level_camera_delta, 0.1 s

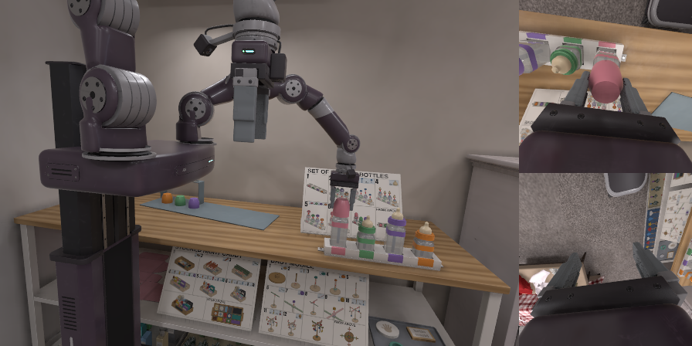R -11 15 441, 0 100 0, 17 0 98, 94. L 312 276 979, 0 100 0, -96 0 27, 56. Base. Camera 455, 1 17 98, 100 -5 0

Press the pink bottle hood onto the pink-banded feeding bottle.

R500500500 L500506500500500500485 B500500500
